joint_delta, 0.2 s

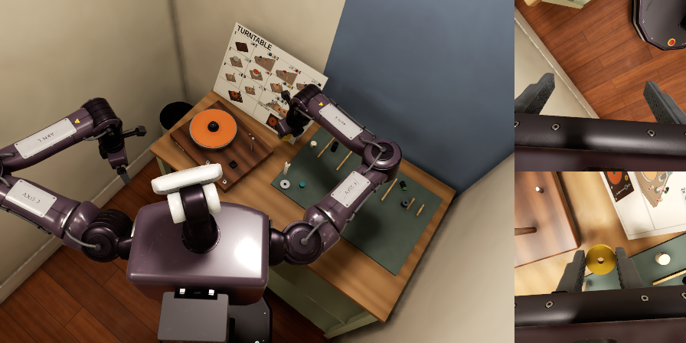R joints 103 47 -110 91 -65 6 102, 576 -229 133, 20 13 -97, 54 -84 0, 36. L joints 134 68 -129 125 -84 14 72, 384 302 188, 0 0 -100, -94 -34 0, 110. Torso joints 755. Base. Camera -204 -79 1293, 47 -4 -88, 3 -100 6

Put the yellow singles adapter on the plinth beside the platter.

R494466509478502515476491 L500500500501500500500500 B500500500
